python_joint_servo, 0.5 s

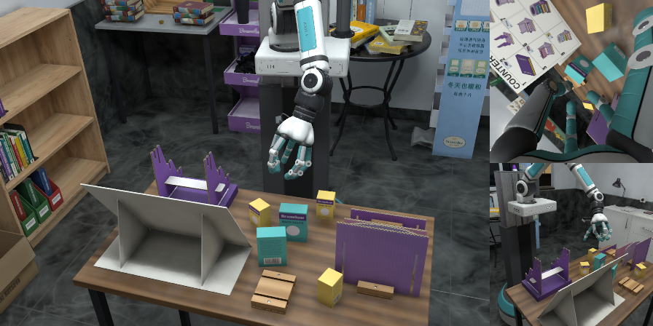R joints -16 37 102 -57 32 -12, 694 65 242, 45 -33 -83, 32 93 -20, 39, tips 0 -10 147, 110 -36 130, 22 30 147, -22 29 147, -35 -11 147. Torso joints 761. Base. Camera 1863 260 1035, -81 -21 -54, -21 98 -6
arm.servo_j([-0.275, 0.639, 1.776, -0.988, 0.559, -0.201])
arm.gripper.move(0.039)
arm.move_thumb(0.000, -0.010, 0.147)
arm.move_index(0.110, -0.036, 0.130)
arm.move_middle(0.022, 0.030, 0.147)
arm.move_ring(-0.022, 0.029, 0.147)
arm.move_little(-0.035, -0.011, 0.147)
torso.move(0.761)
base.move(0.000, 0.000, 0.000)

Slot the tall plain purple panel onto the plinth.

arm.servo_j([-0.253, 0.684, 1.562, -0.375, 0.463, -0.198])
arm.move_index(0.111, -0.036, 0.129)
arm.move_middle(0.021, 0.030, 0.147)
arm.move_little(-0.036, -0.011, 0.147)
